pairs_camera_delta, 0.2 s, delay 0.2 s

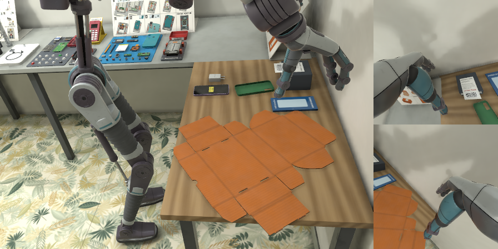R 290 -93 782, 10 78 62, 98 -20 9, 119, tips 21 -14 152, 30 130 154, 6 130 154. L 373 -469 1281, 10 78 62, -98 20 -9, 119, tips 22 14 152, 30 -130 154, 6 -130 154. Base. Camera 1531, -11 -78 -62

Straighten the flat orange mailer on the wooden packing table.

R: position x=-7 y=+3 z=-6 rotation rx=+0.5 ry=+0.3 rz=-0.5 thumb thumb_x=+0 thumb_y=+0 thumb_z=+0 index index_x=+0 index_y=+0 index_z=+0 middle middle_x=+0 middle_y=+0 middle_z=+0 | L: position x=-7 y=-1 z=-9 rotation rx=+0.5 ry=+0.3 rz=-0.5 | base forward=-82 left=-47 turn_left=-5.0
